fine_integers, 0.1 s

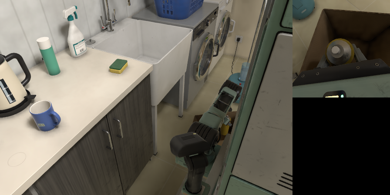R 214 -759 255, -32 -57 -76, -88 48 1, 62. Camera 48 571 1510, 43 -65 -63, -85 -52 -5
21422,-75940,25506,12712,-21441,4597,6171

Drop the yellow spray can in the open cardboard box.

20691,-77367,20391,12725,-21431,4627,5144
